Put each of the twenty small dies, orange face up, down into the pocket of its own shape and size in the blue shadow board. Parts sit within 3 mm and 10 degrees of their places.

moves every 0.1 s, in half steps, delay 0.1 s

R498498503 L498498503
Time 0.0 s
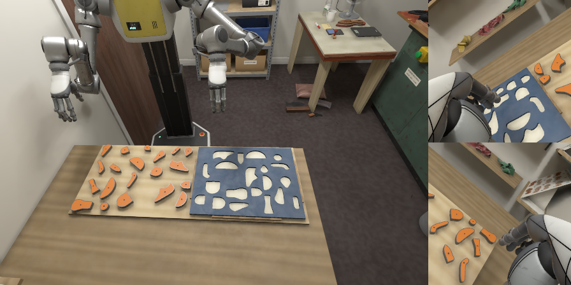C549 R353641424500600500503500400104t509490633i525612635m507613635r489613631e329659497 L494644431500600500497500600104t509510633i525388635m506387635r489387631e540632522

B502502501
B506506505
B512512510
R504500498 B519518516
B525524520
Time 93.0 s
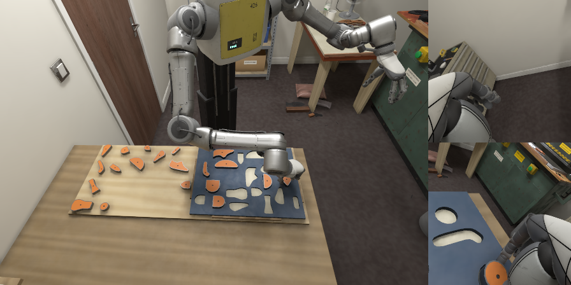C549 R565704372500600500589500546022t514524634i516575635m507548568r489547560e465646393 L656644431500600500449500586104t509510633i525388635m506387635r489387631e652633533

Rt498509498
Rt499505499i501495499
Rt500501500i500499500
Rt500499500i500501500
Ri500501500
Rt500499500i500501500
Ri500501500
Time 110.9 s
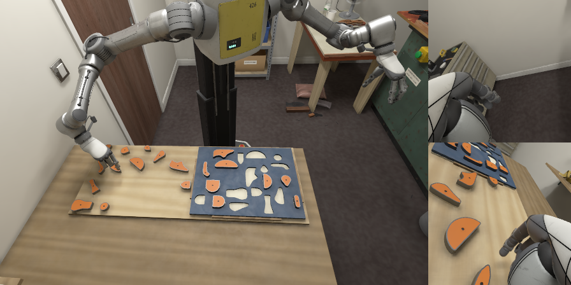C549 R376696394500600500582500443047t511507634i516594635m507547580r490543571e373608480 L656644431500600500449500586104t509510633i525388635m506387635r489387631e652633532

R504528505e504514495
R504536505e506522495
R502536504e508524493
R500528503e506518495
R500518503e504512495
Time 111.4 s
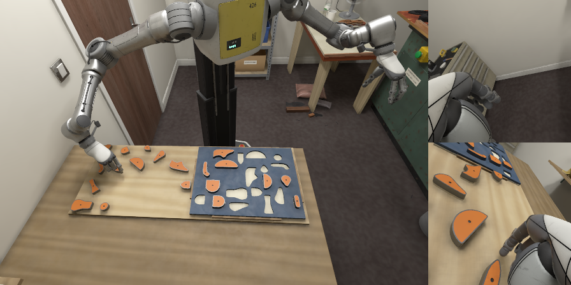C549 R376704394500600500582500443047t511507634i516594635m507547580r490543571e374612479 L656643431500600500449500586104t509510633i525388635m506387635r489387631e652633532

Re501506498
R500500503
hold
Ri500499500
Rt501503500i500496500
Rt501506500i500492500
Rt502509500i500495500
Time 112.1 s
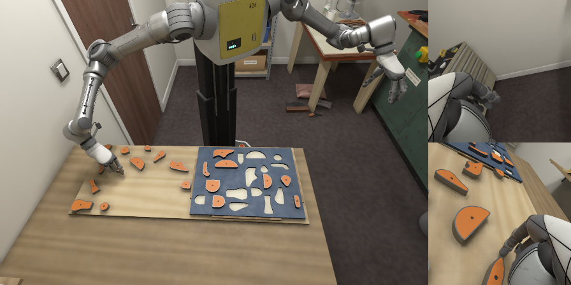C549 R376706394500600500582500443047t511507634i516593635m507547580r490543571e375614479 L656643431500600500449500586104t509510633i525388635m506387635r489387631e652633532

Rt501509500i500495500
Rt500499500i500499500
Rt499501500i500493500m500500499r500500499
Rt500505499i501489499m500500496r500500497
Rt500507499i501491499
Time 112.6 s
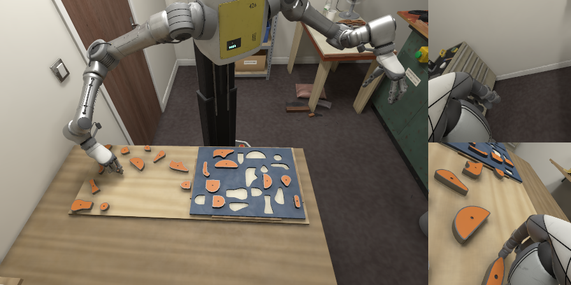C549 R376706394500600500582500443039t512512634i516588636m507547580r490543571e375614479 L656644431500600500449500586104t509510633i525388635m506387635r489387631e652633532

R499492502t501510499i501492499m500500496r500500497
R500484503t500511500m500500497r500500497
R500472503t500510500m500500497r500500497
R502462501t500509500m500500497r500500497
R512462504498502499500
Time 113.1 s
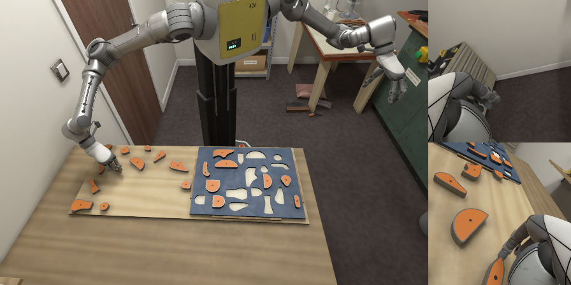C549 R376703394500600500582500443038t512512634i517586635m507547574r490543566e374612479 L656643431500600500449500586104t509510633i525388635m506387635r489387631e652633532

R526468505498506499500t500509499m500500497r500501497
R548476506500510500500
R568482506500514500500t500509499m500500497r500501497e503494532
R590488510500518500500e517530550
R604492511500522500500t500509500m500501498r499501498e533566560
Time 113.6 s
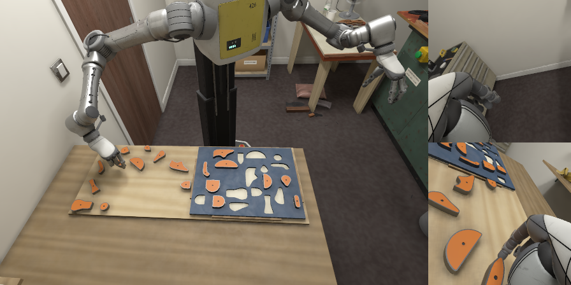C549 R385696395500600500578501437038t512512634i517586635m507547570r490544562e373607485 L656643431500600500449500586104t509510633i525388635m506387635r489387631e652633532

R607494510498522499500e538570553
R608496509498522499500e536562542
R608498509498524499500t500509499m500501499r500502500e542566534
R608498509498524499500e553580532
R608498509498522499500e565590526
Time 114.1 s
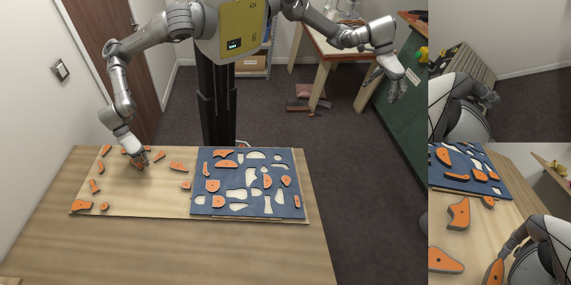C549 R414695396500600501563501423038t512512634i517586635m507548568r489546560e383624498 L656644431500600500449500586104t509510633i525388635m506387635r489387631e652633532

R606500509500522500500e574594521
R606500509500524500500e574586511
R607498507499524502500
R608498509499522502500
R608498509498522499500
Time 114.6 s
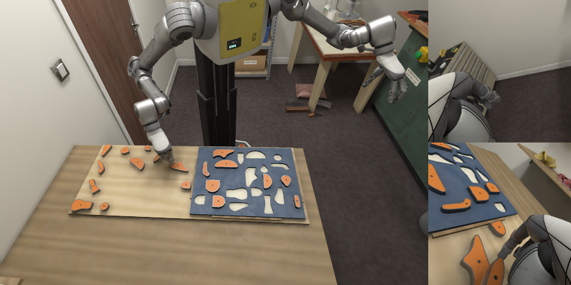C549 R443695398500600500545500411039t512512634i517586635m507549567r489547560e403648502 L656644431500600500449500586104t509510633i525388635m506387635r489387631e652633532

R606498509500522500500
R607498507500522500500e594562485
R607500507500522500500e560542470
R604500508500522500500e539534457
R604500508500522500500e536532445
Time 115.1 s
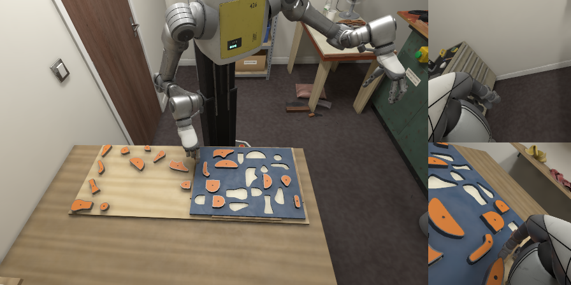C549 R472694400500600500525500403039t512512634i517586635m507549567r489547560e428666500 L657644431500600500449500586104t509510633i525388635m506387635r489387631e652633532

R604500508501522498500e539532434
R607500507501522498500e543532425
R607500507500522500500e549530417
R600502507500520500500e552526417
R587504507501518498500e553522425
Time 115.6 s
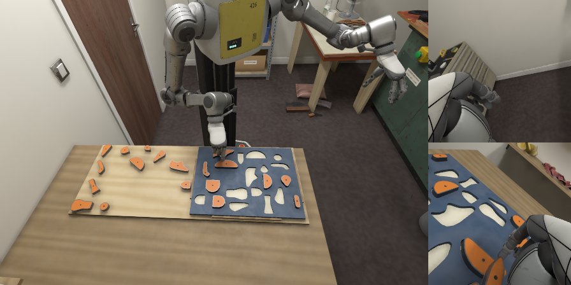C549 R502695402499600499504499400039t512512634i517586635m507549567r489547560e439674483 L656644431500600500449500586104t509510633i525388635m506387635r489387631e652633532

R568508506501516498500e554516451
R554512505501512498500e554512478
R535516504501506498500
R520518503501504498500
R507514500
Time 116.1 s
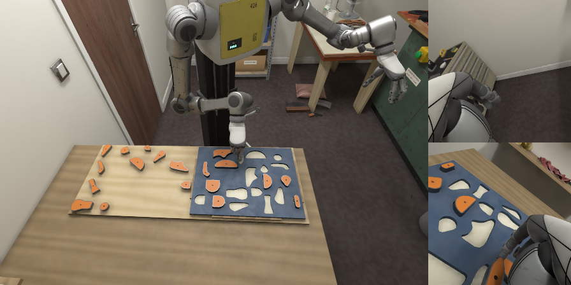C549 R520698403500600500491499400039t512512634i517586635m507549567r489547560e452678472 L657644431500600500449500586104t509510633i525388635m506387635r489387631e652633532

hold
hold
hold
hold
R494502501501500498500
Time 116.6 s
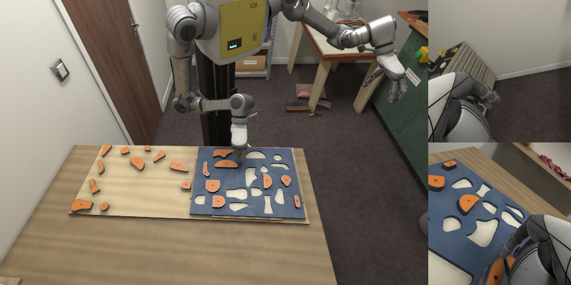C549 R521700403500600500490500401039t512512634i517586635m507549567r489547560e453678473 L656644431500600500449500586104t509510633i525388635m506387635r489387631e652633532

R492506501501502496500e485498494
R492508501500502493500e479496492
R493508500e482496491
R494510501e487498490
R497510500501500498500e490500490
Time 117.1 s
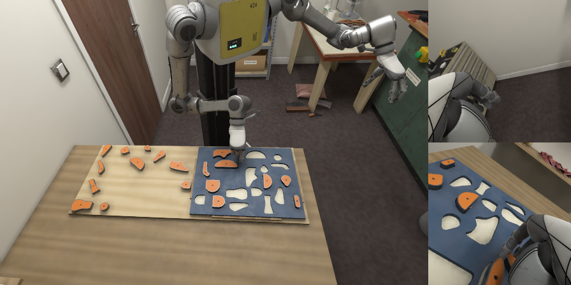C549 R520702403503600500489501401039t512512634i517586635m507549567r489547560e449678472 L656644431500600500449500586104t509510633i525388635m506387635r489387631e652633532

R499510502e493500490
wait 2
R497498500
hold
R497500500t501507500i500494500
Rt500502500i500498500
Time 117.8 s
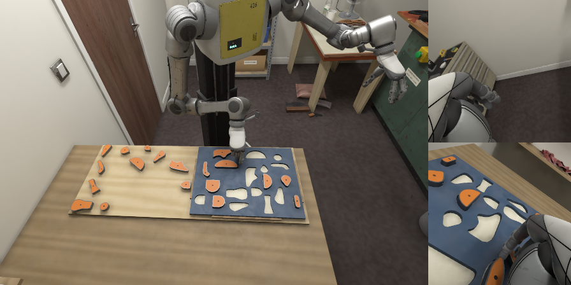C549 R520704403504600501489501401039t512512634i517586635m507549567r489547560e447678470 L657644431500600500449500586104t509510633i525388635m506387635r489387631e652633532

Rt500499500i500501500
hold
Rt500499500i500501500
Rt500499500
Rt499497500i500503500
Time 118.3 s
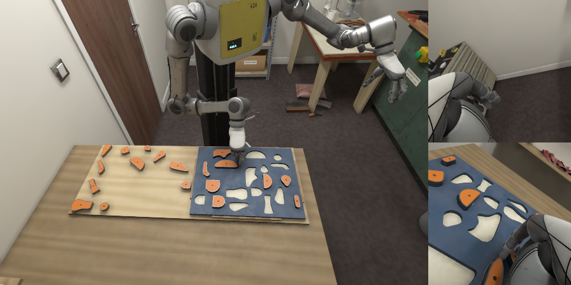C549 R520704403504600501489501401042t512510634i516588635m507549567r489547560e447678470 L657644431500600500449500586104t509510633i525388635m506387635r489387631e652633532

hold
Rt500499500i500503500m500499502r500499502
Ri500503500m500499506r500498505
R497498500t500501500m500500507r500499506
R497490500m500500507r500499506
R497482500m500500506r500499505
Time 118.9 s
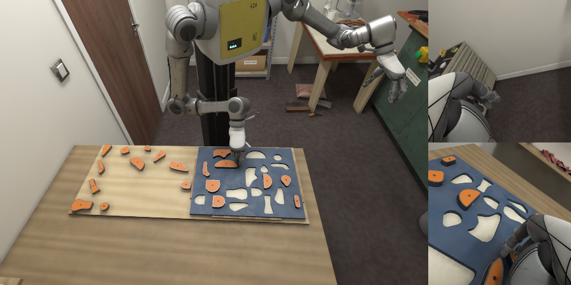C549 R520703403504600501489501401045t512509634i516593635m507548574r489545566e447678470 L657644431500600500449500586104t509510633i525388635m506387635r489387631e652633532

R497474500m500499505r500498504
R494468501i500498500m500499504r500499503
R485466504t501503500i500495500m500500502r500499502
R468472506t501507500i500491500
R443478510t502510500i500489500
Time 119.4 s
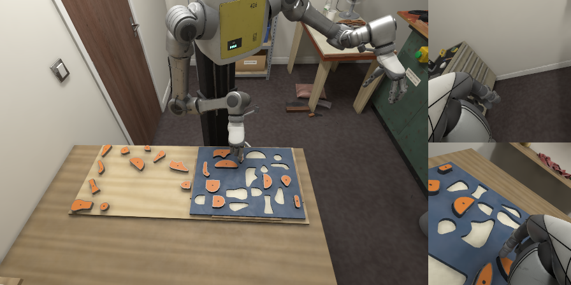C549 R518696403504600501489501401042t512510634i516589635m507547580r489543571e449678470 L657644431500600500449500586104t509510633i525388635m506387635r489387631e652633532

R420484513499500502500t502510500i500495500e433482520
R402490517t501507500i500495500e411472529
R390494520t499499500i500497500e397460541
R387496521500500503500t500502500i501491499m500500497r500500497e394448548
R387498521t500498500i500499500m500500501r501500500e393436553
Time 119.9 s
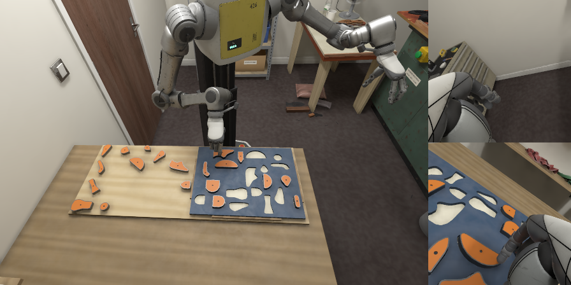C549 R494693407503600500489501401027t514520634i517580635m507547580r489543571e429672478 L656644431500600500449500586104t509510633i525388635m506387635r489387631e652633532

R387500521t501503500m500500501e394426555
R392500521t500504500i500499500m500500501r500500501e404420558
R410500517t500502500i499501500m500500501r500500501e428428553
R429502512e418420503
R440502510499500502500e388394439
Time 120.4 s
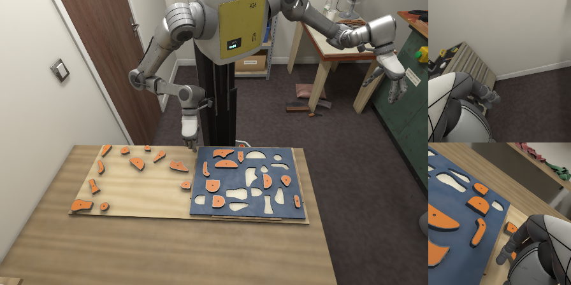C549 R468693412503600501489501401023t514523634i516577635m507547580r490543571e403652492 L656644431500600500449500586104t509510633i525388635m506387635r489387631e652633532

R437498511i500501500e399388447
R415498514e428386503
R397498521e442378544
R389498525499500502500m500500499e455376554
R393498523e472390551
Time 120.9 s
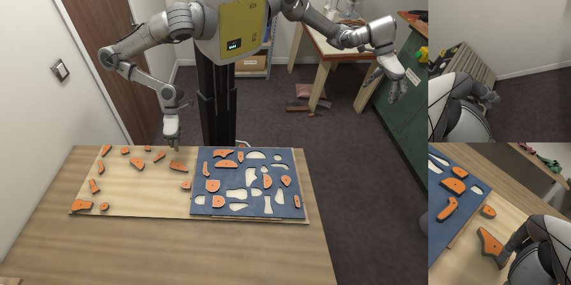C549 R446693416502600501489501401025t514522634i516579635m507547581r490543572e380622489 L656644431500600500449500586104t509510633i525388635m506387635r489387631e652633532

R418500516e485422541
R444500511
R458500506e522500564
R458500506e567554625
R454498511499500502500e584568632
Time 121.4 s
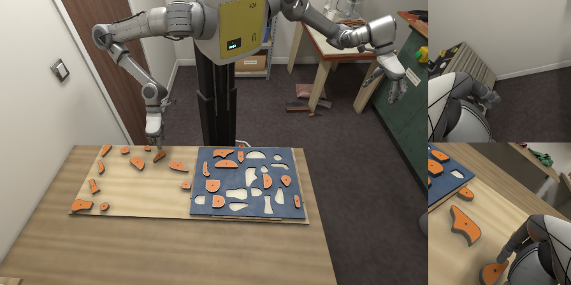C549 R427693419502600501489501401025t514522634i516579635m507547580r490543572e381608510 L656644431500600500449500586104t509510633i525388635m506387635r489387631e652633532

R442498517498500503500e591562615
R424502518e591554598
R425506514e573540567
R439510512e545524536
R458512506e527518518
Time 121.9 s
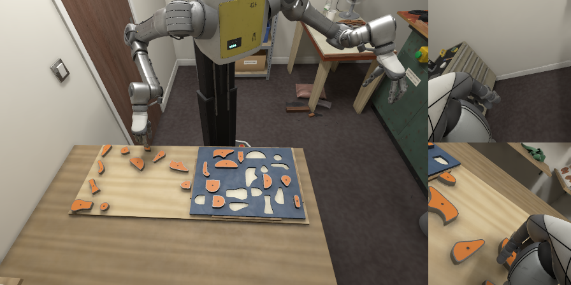C549 R410694423501600500490500401025t514522634i516579635m507547580r490543572e399619531 L656644431500600500449500586104t509510633i525388635m506387635r489387631e652633532

R475512504e517516510
R489508502
hold
R499500502
hold
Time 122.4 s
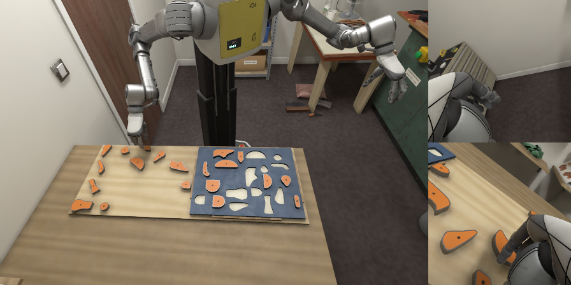C549 R407696423500600500489500401025t514522634i516579635m507547580r490543572e402621532 L656644431500600500449500586104t509510633i525388635m506387635r489387631e652633532

hold
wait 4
R502518501500498500500
R502536501
R502542501
R499536502
